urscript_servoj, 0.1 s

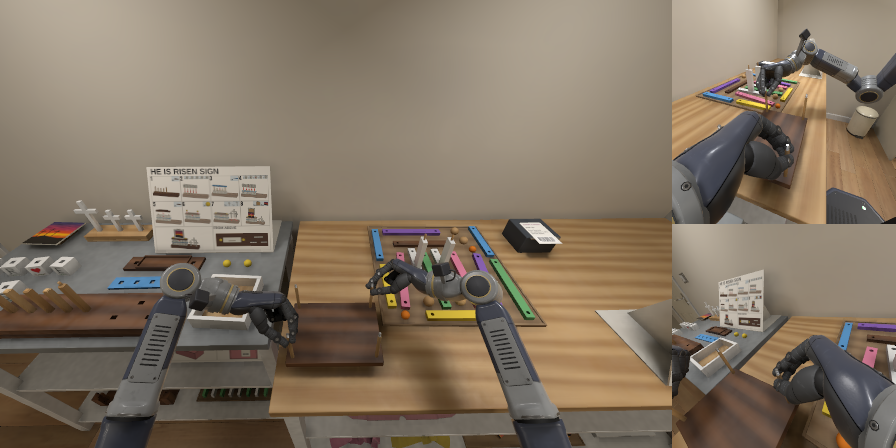R joints 49 30 -50 90 74 -66 6, 522 -95 120, -11 78 -61, 97 22 10, 0, tips 16 38 124, 25 53 126, 6 52 125, -10 43 56, -22 41 51. L joints 49 31 -48 93 85 -99 -19, 393 102 121, -48 -48 -74, -59 80 -14, 0, tips 15 -39 124, 23 -53 125, 7 -53 125, -11 -43 56, -22 -42 51. Torso joints 577. Base. Head 0 37. Camera 121 0 632, 79 0 -61, 0 -100 0
servoj([0.8557, 0.5203, -0.8791, 1.5770, 1.2939, -1.1580, 0.1110]) # right
rq_move(255) # right
set_thumb([0.016, 0.038, 0.124]) # right
set_index([0.025, 0.053, 0.126]) # right
set_middle([0.006, 0.052, 0.125]) # right
set_ring([-0.010, 0.043, 0.056]) # right
set_little([-0.022, 0.041, 0.051]) # right
servoj([0.8478, 0.5442, -0.8295, 1.6221, 1.4916, -1.7276, -0.3242]) # left
rq_move(255) # left
set_thumb([0.015, -0.039, 0.124]) # left
set_index([0.023, -0.053, 0.125]) # left
set_middle([0.007, -0.053, 0.125]) # left
set_ring([-0.011, -0.043, 0.056]) # left
set_little([-0.022, -0.042, 0.051]) # left
set_torso([0.577])
set_base([0.000, 0.000, 0.0000])
set_head([0.0003, 0.6517])

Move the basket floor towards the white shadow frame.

servoj([0.8613, 0.4915, -0.8823, 1.5516, 1.2949, -1.1461, 0.0620]) # right
set_thumb([0.020, 0.066, 0.111]) # right
set_index([0.020, 0.038, 0.120]) # right
set_middle([0.005, 0.043, 0.120]) # right
set_ring([-0.011, 0.042, 0.056]) # right
set_little([-0.021, 0.041, 0.051]) # right
servoj([0.8628, 0.5207, -0.8503, 1.5991, 1.4713, -1.7168, -0.3682]) # left
set_thumb([0.014, -0.065, 0.112]) # left
set_index([0.021, -0.043, 0.120]) # left
set_middle([0.005, -0.040, 0.118]) # left
set_ring([-0.011, -0.044, 0.055]) # left
set_little([-0.021, -0.041, 0.051]) # left
set_base([0.000, 0.000, 0.0001])
